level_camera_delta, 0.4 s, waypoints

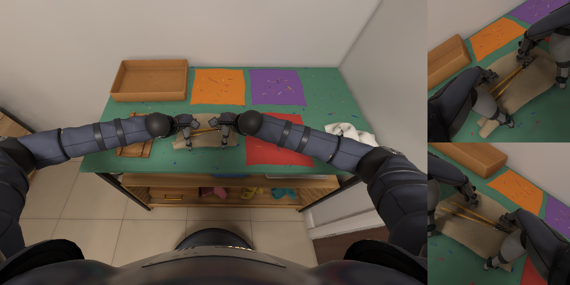R 29 598 413, -24 97 -4, -14 1 99, 96, tips 15 -11 123, 21 104 125, 4 104 126, -13 105 121, -28 103 103. L -82 598 405, 24 97 -4, -13 -1 -99, 96, tips 15 11 124, 21 -104 125, 4 -104 125, -13 -104 122, -28 -103 103. Base. Head 0 58. Camera 1404, 0 85 53, 100 0 0

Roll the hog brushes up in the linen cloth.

R500506500504500500500t500499500i500499500m500500500r500500500l500500500 L500506500504500500500t500500500i500500500m500500500r500500500l500500501 B500500500 E501500
